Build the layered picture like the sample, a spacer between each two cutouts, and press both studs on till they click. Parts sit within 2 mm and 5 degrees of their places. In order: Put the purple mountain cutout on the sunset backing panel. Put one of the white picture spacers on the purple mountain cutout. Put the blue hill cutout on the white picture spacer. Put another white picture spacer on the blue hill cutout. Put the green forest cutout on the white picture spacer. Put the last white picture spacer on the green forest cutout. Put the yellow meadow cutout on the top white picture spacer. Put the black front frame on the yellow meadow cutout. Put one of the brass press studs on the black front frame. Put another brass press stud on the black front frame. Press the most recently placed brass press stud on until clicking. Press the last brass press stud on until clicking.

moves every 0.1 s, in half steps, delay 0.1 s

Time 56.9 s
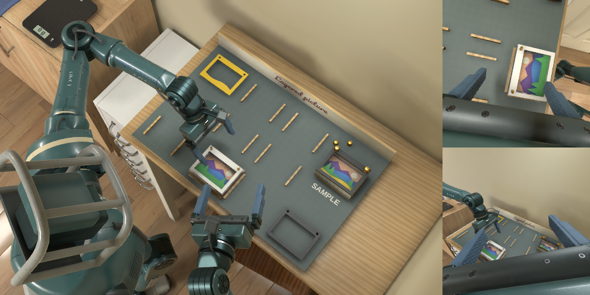C566 R491775348521526594593466489110e505819256 L479847404536589471436500423102e392797453

L506496609
L507498607
L507502607
L507506607501500502500
L507510607e512496504
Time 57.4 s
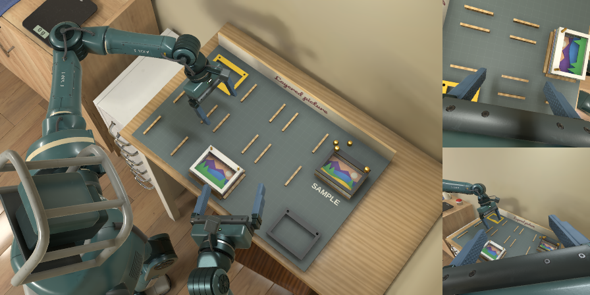C566 R491775348521526594593466489110e505819256 L481846433535589471436500423102e386797453

L506512606
L507512600
L506512591
L506510574
L503508552
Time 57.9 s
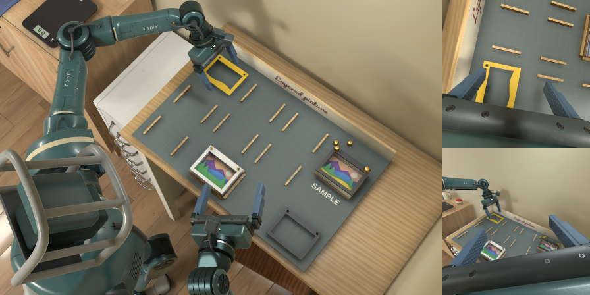C566 R491775348521526594593466489110e505819256 L482849460534589471436500423102e392797453

L502504530
hold
hold
hold
L498516501
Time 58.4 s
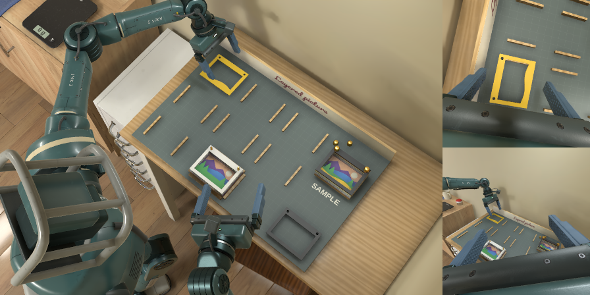C566 R491775348521526594593466489110e505819256 L483850468535589471436500423102e395798453

L498534501
L498546501501498502500
L499548498
L499544498
L500536500
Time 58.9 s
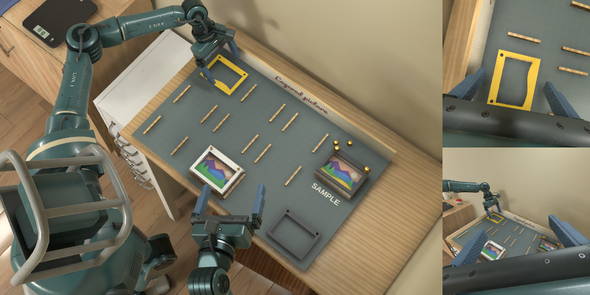C566 R491775348521526594593466489110e505819256 L483858468534590472437500423102e395800453

L500524500
L502512499
L500506500
hold
hold
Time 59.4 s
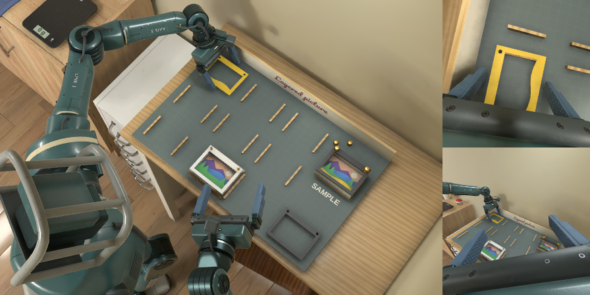C566 R491775348521526594593466489110e505819256 L483864468534590472437500423102e396802453

L500500500500500500483
hold
hold
hold
hold
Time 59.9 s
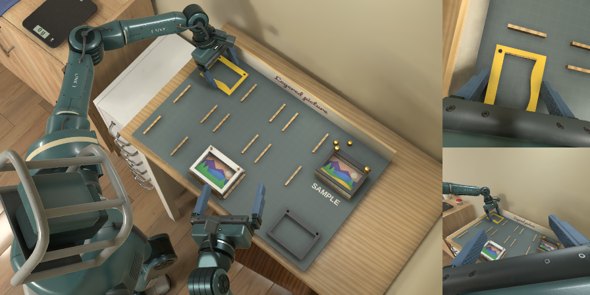C566 R491775348521526594593466489110e505819256 L483864468534590472437500423089e396802453

hold
L500480500
L500460497
L500436490
L500426476
L495444445
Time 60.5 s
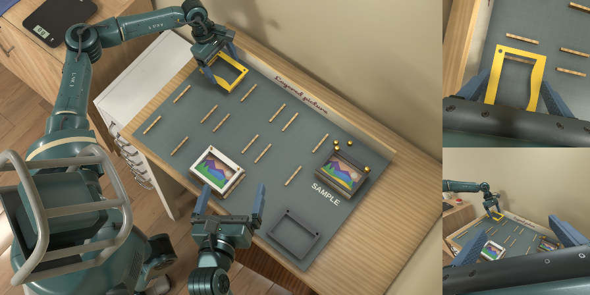C566 R491775348521526594593466489110e505819256 L483854466534590472437500423089e395800453

L495470413
L494490399
L494498394
L494502394e484494502
L494502394e494494502
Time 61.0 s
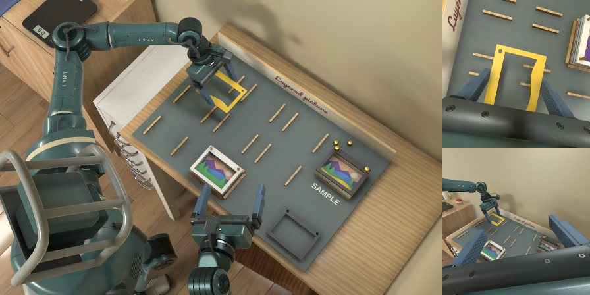C566 R491775348521526594593466489110e505819256 L481848442534590472437500423089e388798453

L494500394e500498500
L494502394e510498503
L494502394
L492502395
L493500400
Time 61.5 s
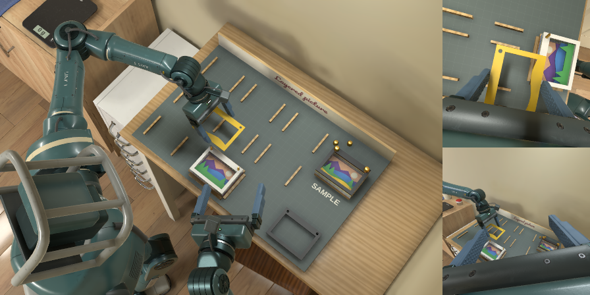C566 R491775348521526594593466489110e505819256 L480849414534590472437500423089e389797453

L496502407
L496506422
L497510436
L497514453
L499514467
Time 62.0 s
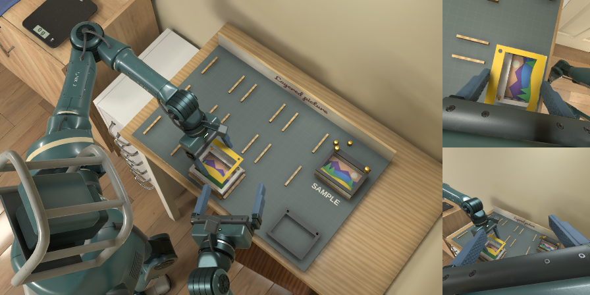C566 R491775348521526594593466489110e505819256 L478850393534590472437500423089e399798453

L499508481
hold
hold
hold
L500504503502500499500
L498508504500498497500
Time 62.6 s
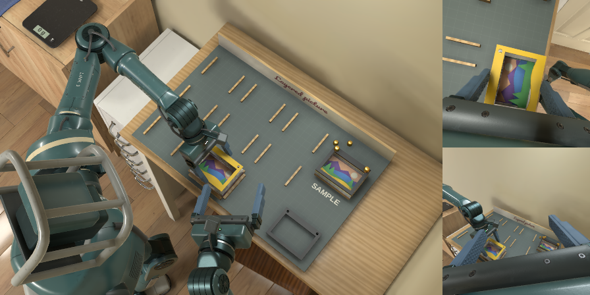C566 R491775348521526594593466489110e505819256 L478852389534590472437500423089e402799453

L497514502
L498518501500500500500
L500520500
L500520500
L500514500
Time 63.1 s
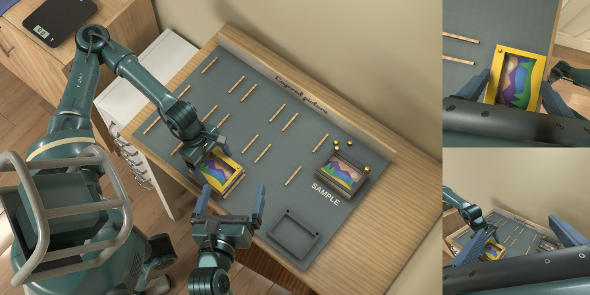C566 R491775348521526594593466489110e505819256 L478856390535589472437501422089e401800453

hold
hold
hold
L500502500500500500513
hold
hold
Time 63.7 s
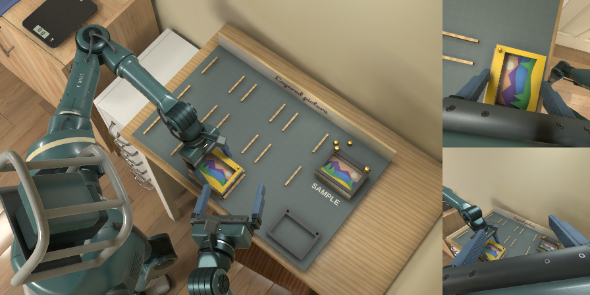C566 R491775348521526594593466489110e505819256 L478857390535589472437501422093e401800453

hold
L502490499e503490500
L503474498
L515460487
L535452470
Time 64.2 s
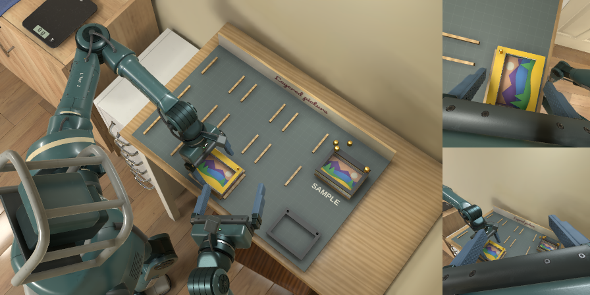C566 R491775348521526594593466489110e505819256 L478855390535589472437501422102e402799453

L555460454
L569476442
L576490434e606492467
L579494432499502498500e602492457
L579498432
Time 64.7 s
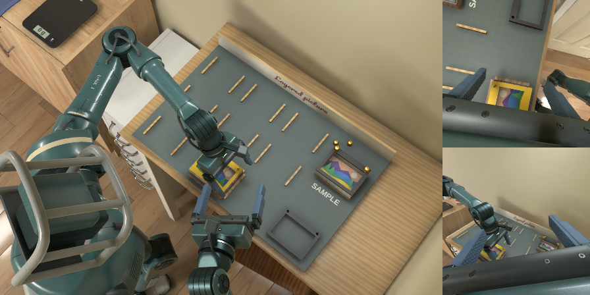C566 R491775348521526594593466489110e505819256 L493847377535590472437501422102e423796448

L578502433
L578506433
L579510432
L575512437
L566512444497502500500
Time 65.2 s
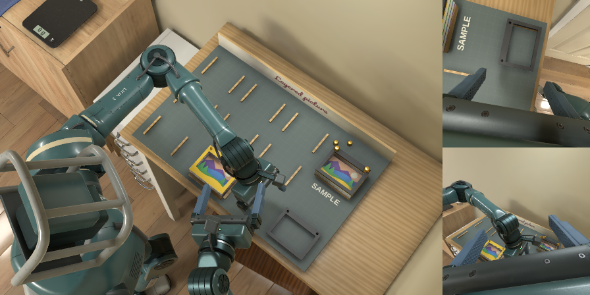C566 R491775348521526594593466489110e505819256 L514847359535589472436500423102e447797432

L552510456
L536508472
L523504484
hold
hold
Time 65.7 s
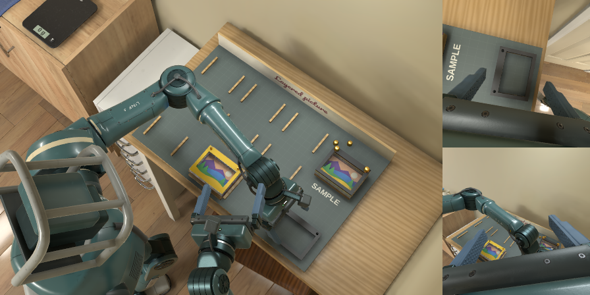C566 R491775348521526594593466489110e505819256 L526850348534589470436499424102e457799420

hold
hold
L500516500
L500532500502500499500
L500542500502498499500
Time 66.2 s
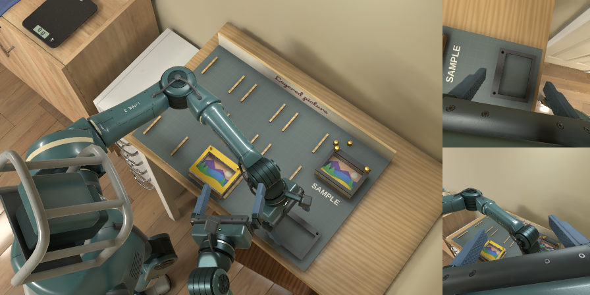C566 R491775348521526594593466489110e505819256 L527851348535589470436500424102e457800420

L500544500e500514497
L500540500
L501532502
L501524502
L500514500
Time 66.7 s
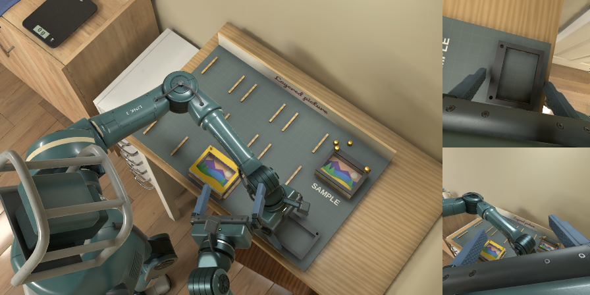C566 R491775348521526594593466489110e505819256 L527861348535589471436501423102e457804419

L499506498
hold
L500500500
L500500500500500500483
hold
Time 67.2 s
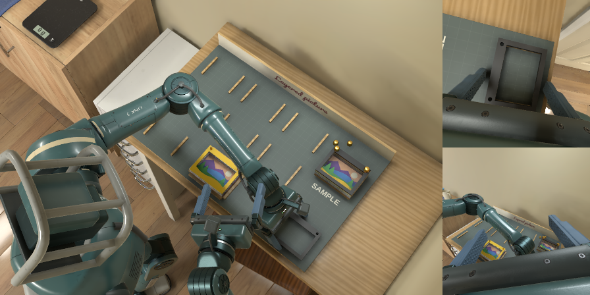C566 R491775348521526594593466489110e505819256 L527863348536589471436501423102e457805419

hold
hold
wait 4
L500482500
L498460501
L493438507
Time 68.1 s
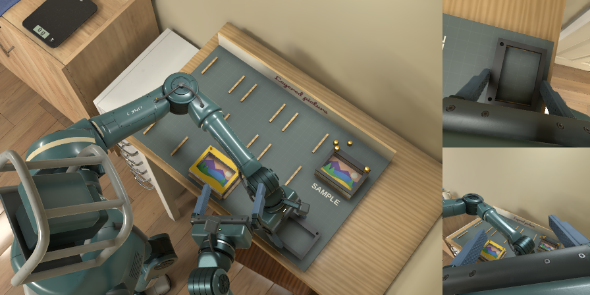C566 R491775348521526594593466489110e505819256 L527862348536589471436501423089e457805419

L481428518
L456446538
L434472556
L422490567
L419498569
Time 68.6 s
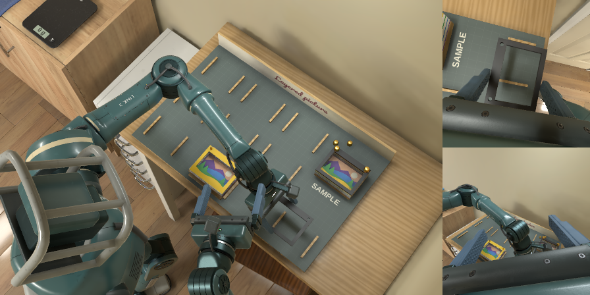C566 R491775348521526594593466489110e505819256 L520849354536589472436501423089e450798429

L418502568e415494567
L418504568e411492561
L419502569
L421502568
L423502564
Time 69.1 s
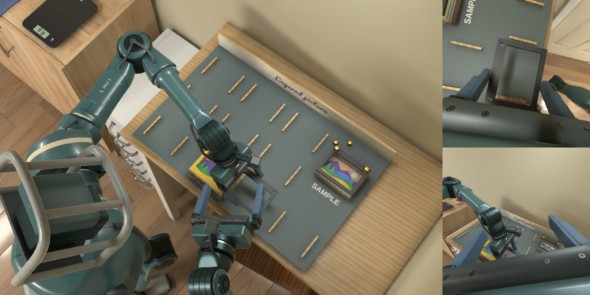C566 R491775348521526594593466489110e505819256 L497848374536589471436501423089e427797446

L428504561
L438508551
L451512542
L465516530
L475514520
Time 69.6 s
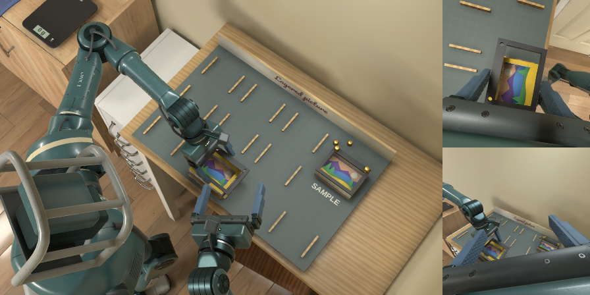C566 R491775348521526594593466489110e505819256 L479849389536589471436501423089e402798453

L488508511
hold
L500502500
hold
hold
